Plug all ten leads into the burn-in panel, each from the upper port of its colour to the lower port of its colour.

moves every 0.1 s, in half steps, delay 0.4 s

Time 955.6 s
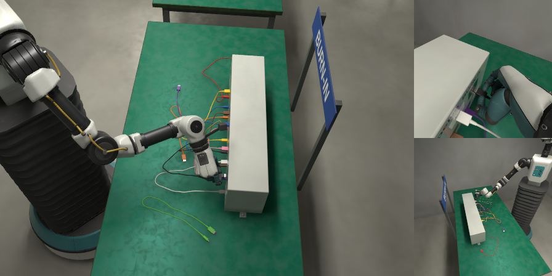C555 R518805422545589501506498400005t518533606i518559608m507545563r490543556l478542551e418760422

R500496502
R498496502498500500500
hold
hold
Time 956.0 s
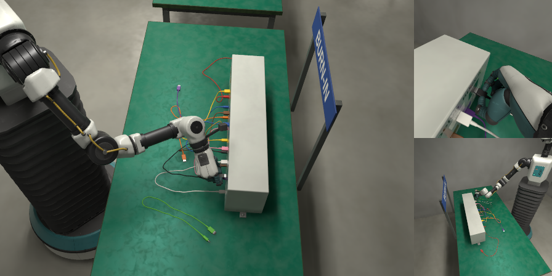C555 R519805421545589501506498400005t517533607i518559608m507545563r490543556l478542551e418760422

hold
hold
hold
hold
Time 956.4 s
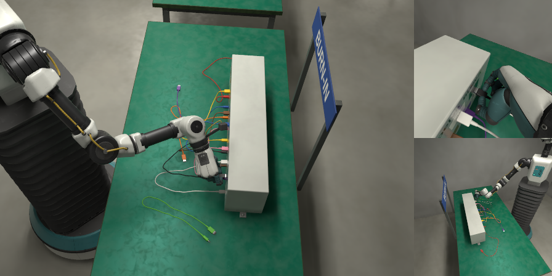C555 R519805422545589500506497400005t517533607i518559608m507545563r490543556l478542551e418760423

R500496502496504499500
R500496502494506499500
R500496502492506501500
R500496502494504503500
R500496502500502502500t501505498
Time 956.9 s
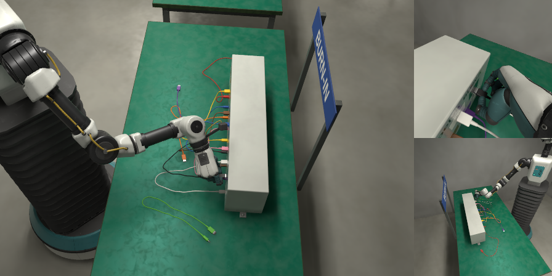C555 R519805421545589500506497400005t517533607i518559608m507545563r490543556l478542551e418760423

R500496500504500501500t501505497i501493496
Rt502507497i502492496
Rt502508496i502491495
Rt502509495i502490494
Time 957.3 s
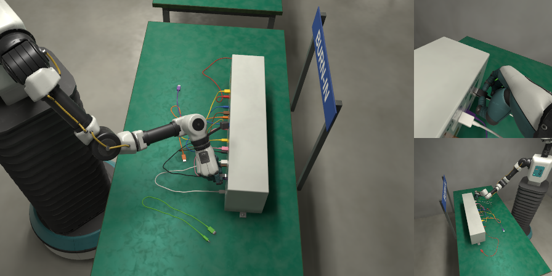C555 R519805422544590494502492400005t517533607i518560608m507545563r490543556l478542551e420761427

Rt502510495i502489494
Rt502511494i502488493
R500496502498500502500t502512494i502487493
R502494502497504507500
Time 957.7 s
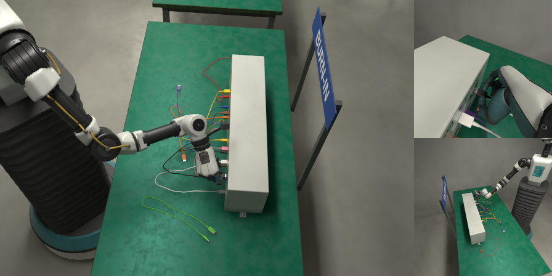C555 R519805421544590496502494400005t517533606i519559608m507545563r490543556l478542551e420760426

R502494502494506511500
R503494504490506512500i503487492
R503494504494506513500
R503494504504504512500
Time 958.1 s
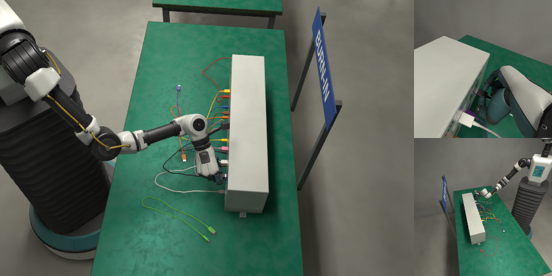C555 R519805422543590495502494400005t517533606i518559608m507545563r490543556l478542551e420760426

R505492503506504511500
R505492505498504510500
R505492505493500509500
R505494503500494502500
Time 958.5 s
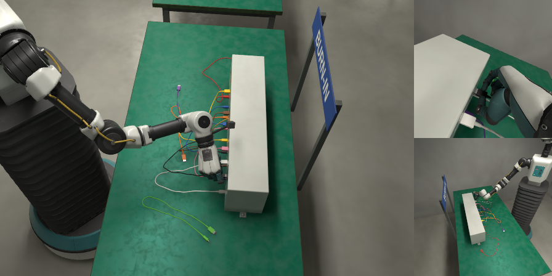C555 R519804421535593490498490401004t517533606i521559609m507545563r490543556l478542551e424759432

R505496503505492495500
R505496503503498491500
R505496505499502494500
hold
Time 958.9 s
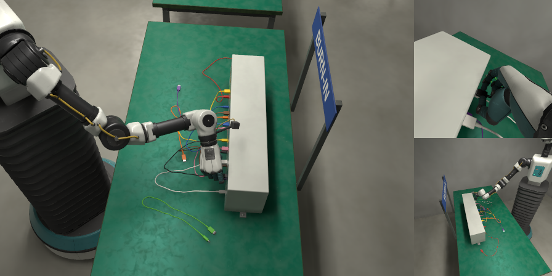C555 R519804421528595489497489401004t516534606i521560609m507545563r490543556l478542551e427758435

Rt504511495
hold
hold
R505496507498504498500
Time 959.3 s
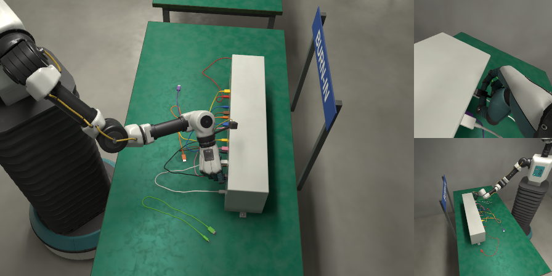C555 R519804421532594491498491400004t516534606i521559609m507545563r490543556l478542551e426758433

R503496510494508499500
R503496510490510501500
R503496510488508502500
R503496510494504503500
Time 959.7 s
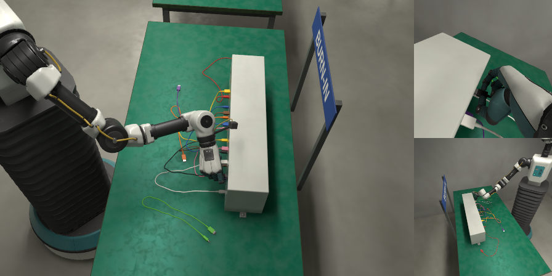C555 R519804421532594490497491400004t517533606i521559608m507545563r490543556l478542551e426758433

R503496508500502502500t504511495
R503496508502500502500
hold
hold
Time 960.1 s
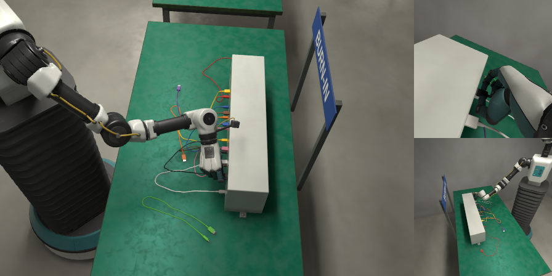C555 R519804422531594482491484402004t518534606i521560609m507545563r490543556l478542551e428758439

hold
hold
hold
R503498506508498497500
